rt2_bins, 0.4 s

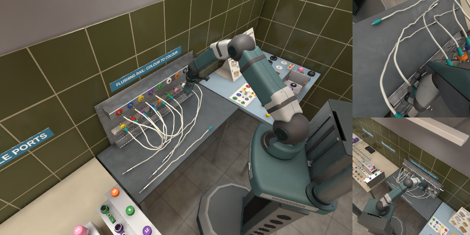R 505 -443 149, -5 -70 -71, 40 64 -66, 0, tips 17 38 106, 19 54 107, 6 45 62. Base. Camera 335 516 983, 18 -63 -75, -96 -28 1

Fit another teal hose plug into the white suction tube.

0 132 125 127 126 125 132 255 128 128 128 128 128 128 128 128 128 128 128 128
